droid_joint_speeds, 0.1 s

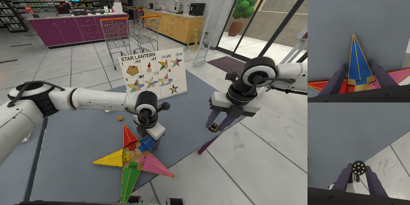R joints 109 57 -110 118 -83 82 -109, 400 -250 103, 0 0 -100, -22 -97 0, 42. L joints 80 21 -94 110 -102 87 -132, 360 34 13, 0 0 -100, -67 -75 0, 74. Torso joints 324. Base. Camera 151 4 494, 70 3 -72, 4 -100 0

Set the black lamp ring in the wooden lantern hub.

[0.00, 0.00, 0.00, 0.01, 0.00, 0.00, 0.00, 0.78, 0.10, 0.01, 0.10, 0.05, 0.13, 0.10, 0.02, 0.42, 0.001, 0.000, 0.000, 0.00]
